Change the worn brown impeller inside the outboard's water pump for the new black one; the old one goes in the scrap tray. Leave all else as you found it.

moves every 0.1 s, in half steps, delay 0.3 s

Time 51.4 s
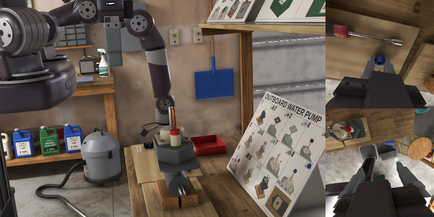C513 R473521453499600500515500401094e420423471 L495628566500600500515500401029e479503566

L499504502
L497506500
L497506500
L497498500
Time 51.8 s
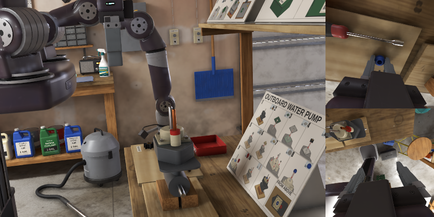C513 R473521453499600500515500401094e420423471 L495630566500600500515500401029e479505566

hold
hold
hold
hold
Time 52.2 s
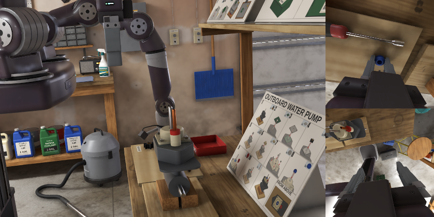C513 R473521453499600500515500401094e420423471 L495631566500600500515500401029e479506566

hold
L497498500500500500513
hold
hold
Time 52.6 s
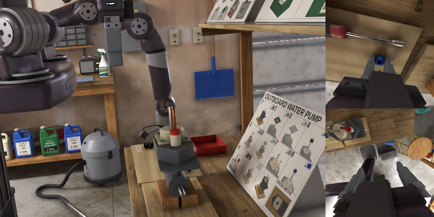C513 R473521453499600500515500401094e420423471 L495631566500600500515500401029e479505566

hold
hold
hold
L497474500
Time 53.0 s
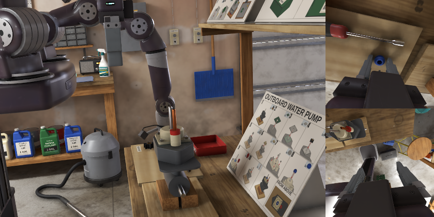C513 R473521453499600500515500401094e420423471 L495630566500600500515500401042e479505566

L499452502500498500513
L504444511500482500500
L507450523500464500500
L511466534500448500500
L513480541500436500500
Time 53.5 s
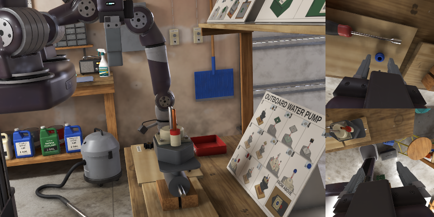C513 R473521453499600500515500401094e420423471 L495624566500600500517500401055e479501566

L515488545500432500500
L515490545500430500500
L513490544500430500500
L514490543500432500500
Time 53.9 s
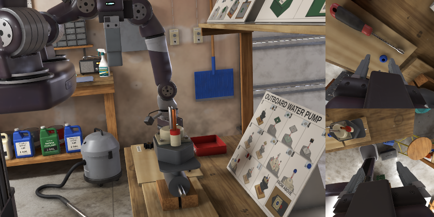C513 R473521453499600500515500401094e420423471 L498618573500600500554500416055e479494571

L513490544500432500500
L512490543500432500500
L514488543500430500500
L514490543500432500500
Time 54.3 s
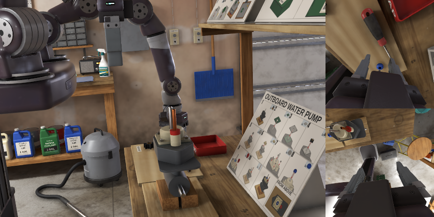C513 R473521453499600500515500401094e420423471 L501616582499600500588500453055e478494578

L514496537501442498500
L509506528501456498500
L503512515501474498500
L499514504
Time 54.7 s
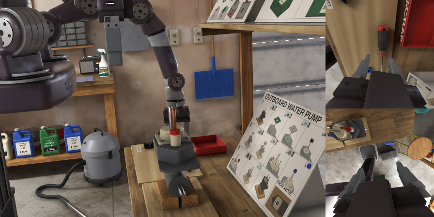C513 R473521453499600500515500401094e420423471 L505615591499600499600501501055e477494584

L497510500
hold
hold
hold
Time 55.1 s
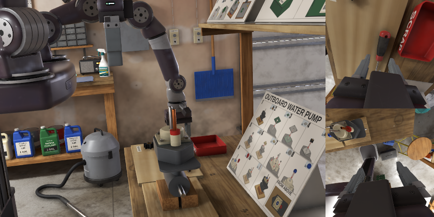C513 R473521453499600500515500401094e420423471 L506617594500600500599500517055e477497587

L501518496500502500500
L501540493500504500500
L501550493500504500500
L501546496
L498536499
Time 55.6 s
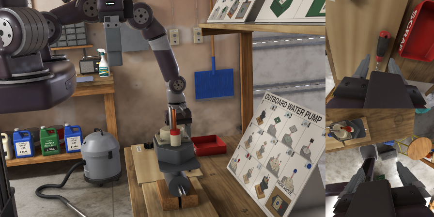C513 R473521453499600500515500401094e420423471 L506619594500600500599500516055e477499586

L497522500
L499508502
L498502499
L498498499
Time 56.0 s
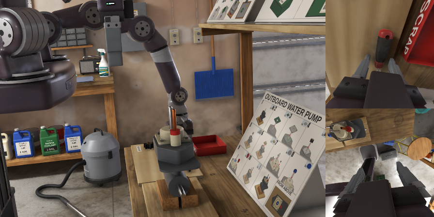C513 R473521453499600500515500401094e420423471 L506629593499600500599501514055e477509586

L498498499500500500460
L497498500500500500460
L497498500500500500466
hold
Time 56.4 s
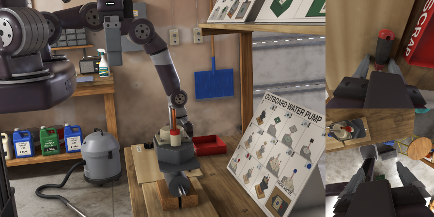C513 R473521453499600500515500401094e420423471 L506630593500600500599500514055e477510586

hold
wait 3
L498476499
L498452499500502497500
L501428498502510494500
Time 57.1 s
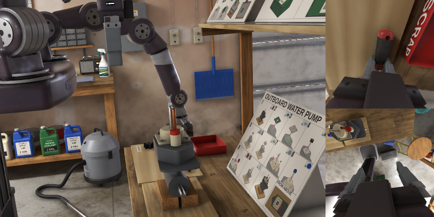C513 R473521453499600500515500401094e420423471 L506630593500600500599500514028e477510586

L501416496504518488500
L502414488509534479500
L501422480512550469500
Re501502498 L499430476518558465500e487428481
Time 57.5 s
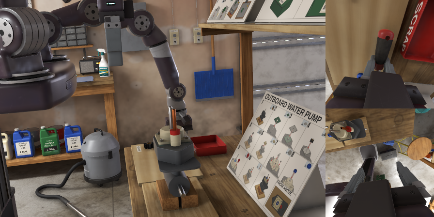C513 R473521453499600500515500401094e420423471 L506622593502600501599498511028e477501585

R497500503500502500461 L497432475522558464500
R501504524502508501500 L496436476526556465500
R505508548503516503500 L496440473528554466500
R510512573502526504500 L494444469531552466500
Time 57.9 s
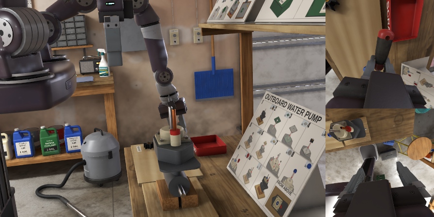C513 R473521453499600500515500401094e420423471 L507606590524597505595478478028e474483582

R514516594503534505500 L492446468533552465500
R515518605505538507500 L489448466536552465500
R516520608507540508500 L489452463538550466500
R517522609508540506500 L487456461538550466500
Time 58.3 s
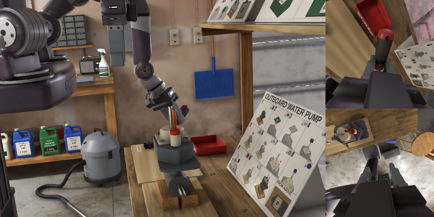C513 R474523462497600501504501400055e422424471 L506593584550586509571465438028e470474578

R517520609506540505500 L487460461538550466500
R514520609506540505500 L484464459536552465500
R516520608508538506500 L483468458531554466500
R517520609508538506500 L480470455525558463500
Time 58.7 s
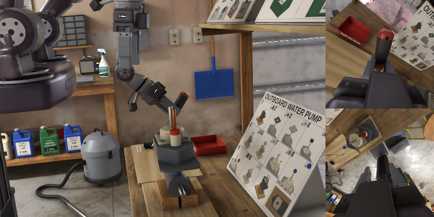C513 R478528484492600505476503403055e431425474 L504583577572569507534473410028e468475573

R517520609508540506500 L481472451517560463500
R517520609506540505500 L477474445506560464500
R521522607506542505500 L471476440496564466500
R526524604503542505500 L464480437492568478500
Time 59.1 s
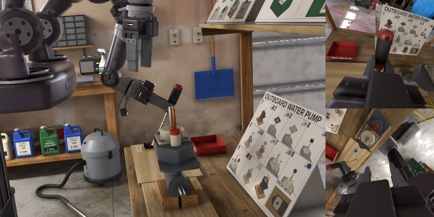C513 R482532507489599510449504414055e441428482 L500576567587549489492493401028e467481577

R528526595501540506500 L459484436494570488500
R522528572500530503500 L458490440498570496500
R512532546502518501500 L462496446501564498500
R502526523503508500500 L476498460501542498500
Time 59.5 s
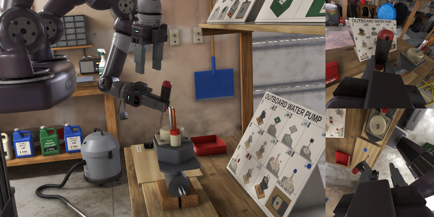C513 R487537529489598515426502432055e450434493 L495571555582529451449499414028e464488591

R498520506 L489500473500520500500
L497500485500508500500
R497502497
L498500499
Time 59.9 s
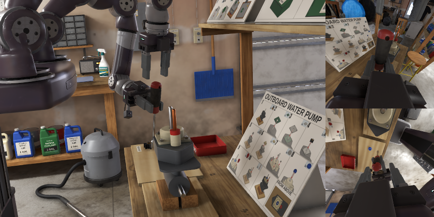C513 R490544541488598516417499444055e455440501 L488570545556527422419500442028e463486595

hold
hold
hold
R498498496 L498498496
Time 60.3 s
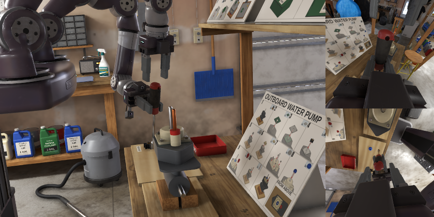C513 R490545541489598517417500444055e456441501 L488570543553527420416500445028e464486594

R498498493
L498498496
hold
hold
